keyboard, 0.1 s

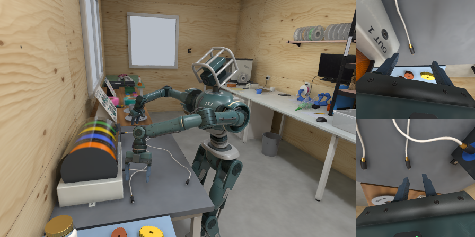R -320 574 1601, -29 93 23, -64 0 -77, 33. L -166 572 850, -4 93 -37, 99 0 -12, 84. Base. Camera 664, 1 31 95, 100 -3 0

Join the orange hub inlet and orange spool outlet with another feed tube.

R> d2 f4 w4 e2 L> d1 f4 s7 q3
